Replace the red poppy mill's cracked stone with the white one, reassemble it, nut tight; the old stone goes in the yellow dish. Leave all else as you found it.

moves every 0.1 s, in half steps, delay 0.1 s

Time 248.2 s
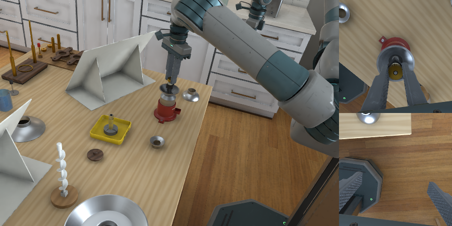C536 R610638569500600500546500589128e687538588 L525656515500600499448500585025e529556436

L498498499501646498500
L498498499501648498500
L498498499500648500500
L500498497502646501500
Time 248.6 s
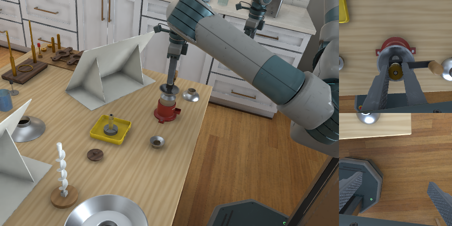C536 R610638569500600500546500589128e687538588 L525656516500600500527500596025e525562434

L500498497502646501500e486534495
L500498497500646500500
L498498496500648500500
L498498496500648500500
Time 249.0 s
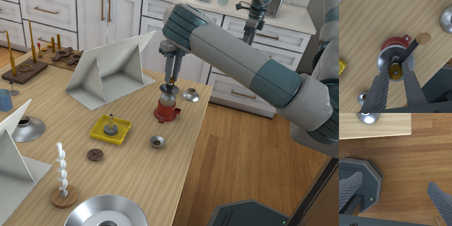C536 R610638569500600500546500589128e687539588 L525656516500600500590500544025e522568433

L498498496500648500500
L498498496500648500500e491530498
L496498495500646500500
L496498495500646500500
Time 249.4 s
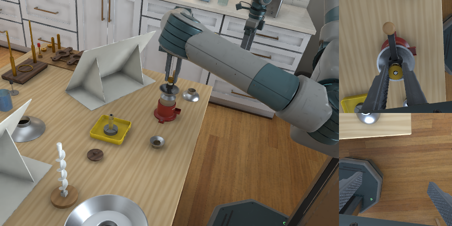C536 R610638569500600500546500589128e687539588 L526656516500600500593500463025e521573432

L495498496500646500500
L495498496500648500500e496522502
L495498496500648500500
L495498496500648500500
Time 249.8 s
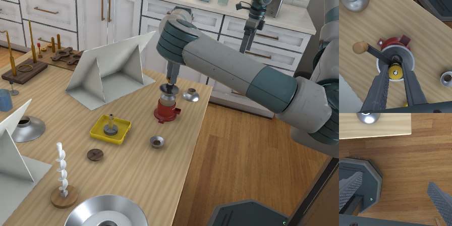C536 R610638569500600500546500589128e687538588 L526656516501600500535500406025e519577431

L494498498499646502500
L494498498500646503500
L494498498502646501500
L494498498502648501500e499512504
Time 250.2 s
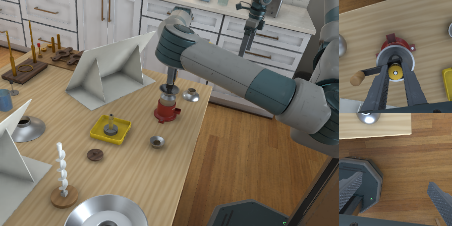C536 R610638569500600500546500589128e687539588 L526656515501600500454500411025e519580431

L493498500502648501500
L494498501502640501500
L494498501502600501500
L494498501502556501500
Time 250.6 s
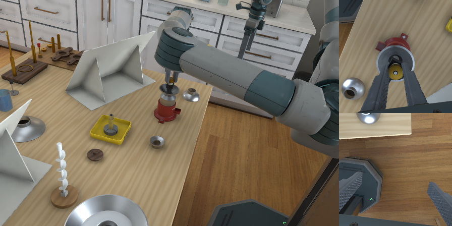C536 R610638569500600500546500589128e687539588 L525656515500600499404500473025e518583431

hold
hold
hold
hold
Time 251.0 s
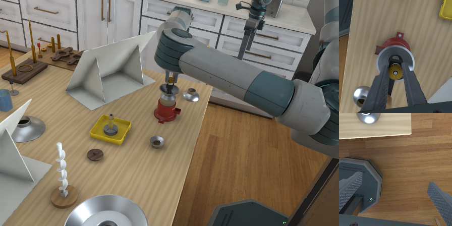C536 R610638569500600500546500589128e687539588 L525656515500600499401500489025e518583431

L496498502502498501512
hold
L497498500
hold
L504496495502476501500
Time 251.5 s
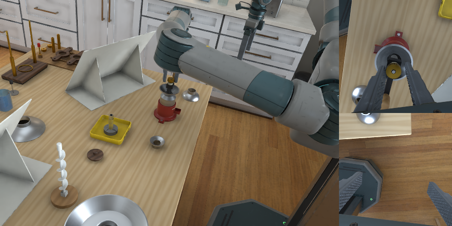C536 R610638569500600500546500589128e687539588 L525656516500600499401500488037e518583431

L502496497500436500500
L501498496500396500500
L501498498500374500500
L501498498500366500500e505482504
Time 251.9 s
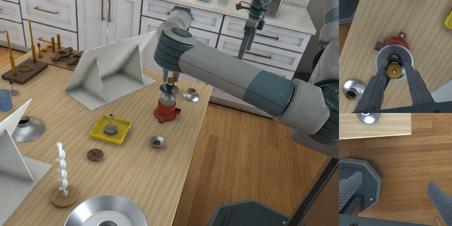C536 R610638569500600500546500589128e687539588 L525656516500600500405500469037e518583431

L501498498500364500500
L502498497500362500500
L501498496500362500500
L502498497502362501500
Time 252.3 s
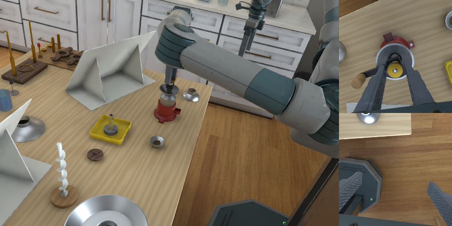C536 R610638569500600500546500589128e687539588 L525656516500600499461499408037e519580431

L500498497502362501500
L501498498502362501500
L501498498501362498500e506478505
L501498498501362498500
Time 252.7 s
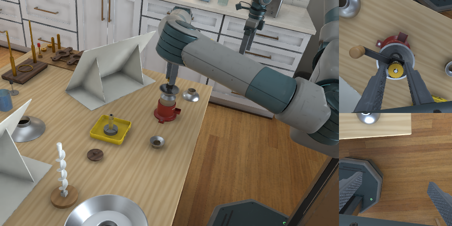C536 R610638569500600500546500589128e687539588 L525656516500600500538500407037e519577431

L501498496500362500500
L501498496500362500500
L500496497500362500500
L501498498502362501500
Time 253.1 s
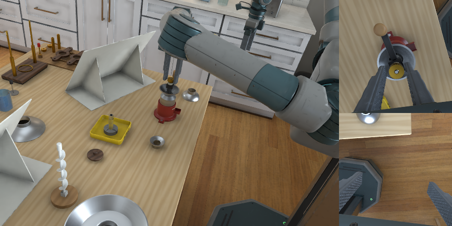C536 R610638569500600500546500589128e687539588 L525656516500600500592500461037e520573432

L501498498502362501500
L502498497502362501500e511472508
L501498496500362500500
L502498497500362500500
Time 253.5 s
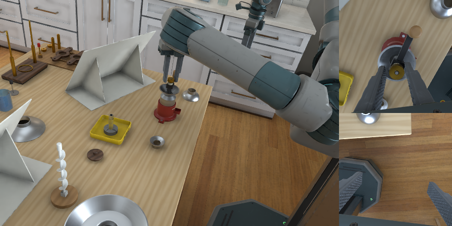C536 R610638569500600500546500589128e687539588 L525656516500600500593500538037e522569432

L500496497500362500500
L500498497500362500500
L500496497500362500500
L500498497500386500500e515476513
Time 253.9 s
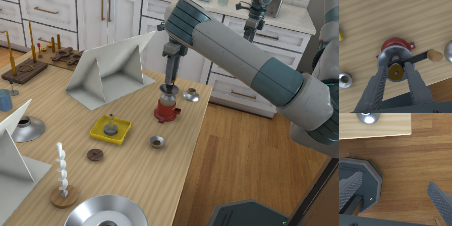C536 R610638569500600500546500589128e687539588 L525656516500600500539500592037e524564434

L501498498500428500500
hold
L502498497
hold
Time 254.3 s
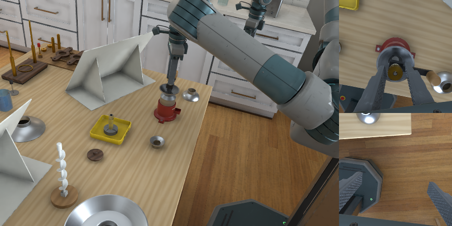C536 R610638569500600500546500589128e687539588 L525656516500600500489500599037e526561435

hold
L500498497502500501463
L501498498
hold
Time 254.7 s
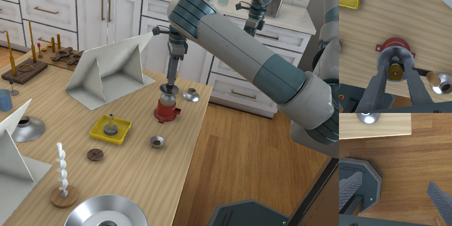C536 R610638569500600500546500589128e687539588 L525656515500600500488500599025e526561435

L501498498
L501498498500506500500
L501498498500542500500
L501498498500584500500
L501498498500616500500
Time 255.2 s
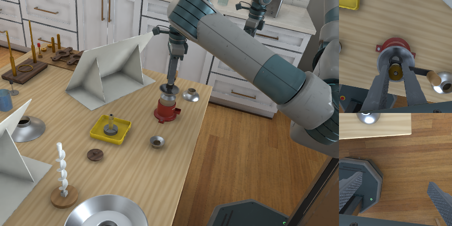C536 R610638569500600500546500589128e687539588 L525656515500600500494500600025e526561435

L502498497500630500500
L502498497500632500500
L501498496500634500500e488530493
L502498494500634500500
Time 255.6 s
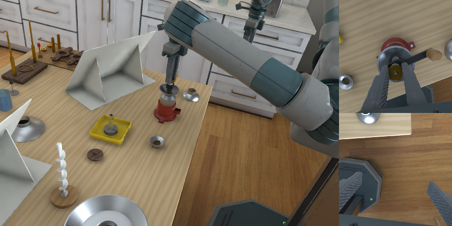C536 R610638569500600500546500589128e687539588 L525656516500600500559500581025e523566433

L502498494500634500500
L500498493500634500500
L500498493500634500500
L498498493500634500500
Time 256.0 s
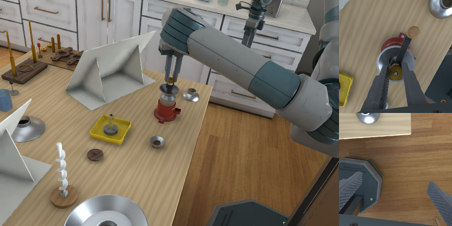C536 R610638569500600500546500589128e687538588 L525656516500600500598500518025e521571432

L498498493500634500500e494524501
L496498492500634500500
L495498494500634500500
L495498494500634500500
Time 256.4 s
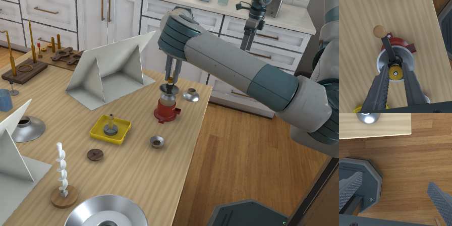C536 R610638569500600500546500589128e687539588 L526656516500600500583500445025e520575432

L495498494500634500500
L492498494500634500500
L492498494499634502500e498516503
L492498497500634503500e498516503
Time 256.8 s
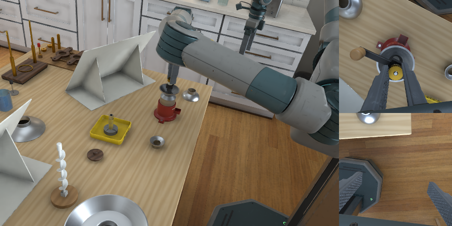C536 R610638569500600500546500589128e687539588 L526656516501600500522500402025e519579431

L492498497500634503500e499512504
L491498498502634501500e499514502
L491498498502628501500
L493498500502594501500
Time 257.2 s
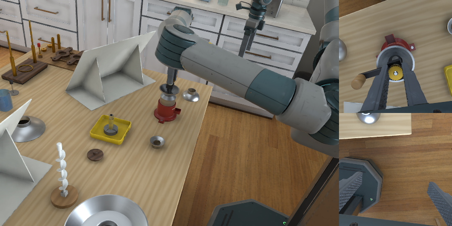C536 R610638569500600500546500589128e687539588 L526656515501600499449500414025e519581431

hold
hold
L499498494500508503500
hold
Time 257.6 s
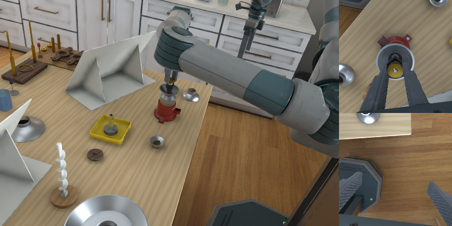C536 R610638569500600500546500589128e687539588 L525656516501600500419500441027e518582431

hold
L499498494500502500523
hold
hold
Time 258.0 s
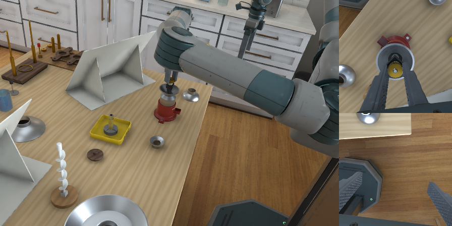C536 R610638569500600500546500589128e687539588 L525656516500600500418500442039e518582431

hold
L502488497
L502466497
L502440497
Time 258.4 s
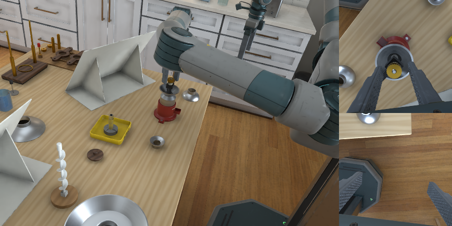C536 R610638569500600500546500589128e687539588 L525656515500600500418500443050e518582430

L506416495
L512402491
L522394487
L533396479
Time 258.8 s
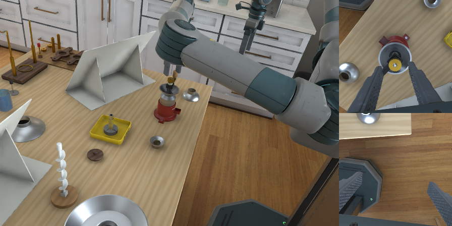C536 R610638569500600500546500589128e687539588 L526644515500600500418500443050e519576430

L545404473
L547426470e509450487
L543452472
L534478478498498499500
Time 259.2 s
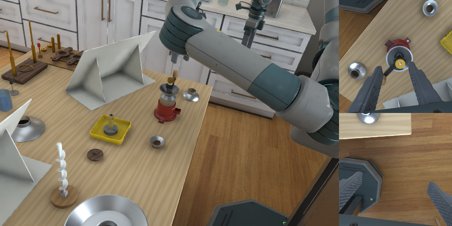C536 R610638569500600500546500589128e687539588 L532629512500600501418500443050e521567427

hold
L510498493
hold
hold
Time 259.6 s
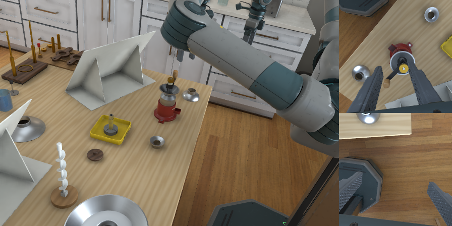C536 R610638569500600500546500589128e687538588 L536626509500600500419500442050e521564426

hold
hold
hold
hold
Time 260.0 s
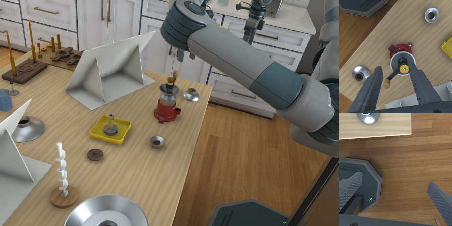C536 R610638569500600500546500589128e687538588 L536626509500600500419500442050e521564426

hold
hold
hold
hold
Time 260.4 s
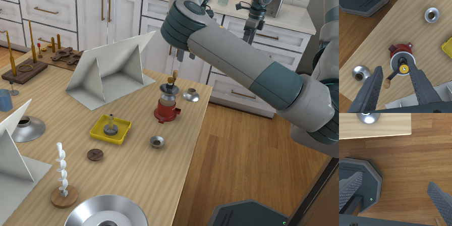C536 R610638569500600500546500589128e687538588 L536626509500600500419500442050e521564426

done
